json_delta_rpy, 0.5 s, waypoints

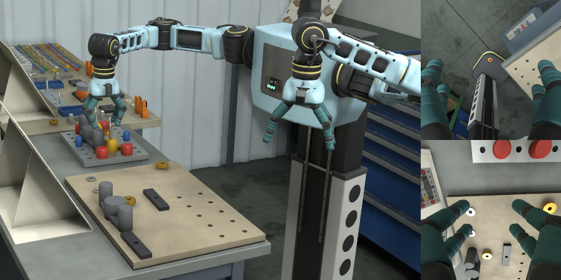R 438 -401 169, 0 0 -100, -96 28 0, 51, tips 19 -34 131, 19 34 131, -19 34 131, -19 -34 131. L 433 316 334, 0 0 -100, 57 -82 0, 112, tips 19 66 131, 19 -66 131, -19 -66 131, -19 66 131. Base. Camera 1522 1199 831, -64 -68 -35, -74 67 5

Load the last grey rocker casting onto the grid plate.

{"right": {"position": {"x": 76.0, "y": 181.0, "z": -28.3}, "rotation": {"roll": 0.4, "pitch": -0.3, "yaw": -2.1}, "thumb": {"thumb_x": -0.2, "thumb_y": -0.6, "thumb_z": 0.3}, "index": {"index_x": 0.0, "index_y": 0.7, "index_z": 0.2}, "middle": {"middle_x": 0.0, "middle_y": -0.1, "middle_z": 0.1}, "ring": {"ring_x": 0.0, "ring_y": -0.7, "ring_z": -0.7}}, "left": {"position": {"x": 0.2, "y": 0.7, "z": 0.2}, "rotation": {"roll": -0.1, "pitch": 0.0, "yaw": 0.0}}, "base": {"forward": -0.1, "left": 0.1, "turn_left": 0.0}}
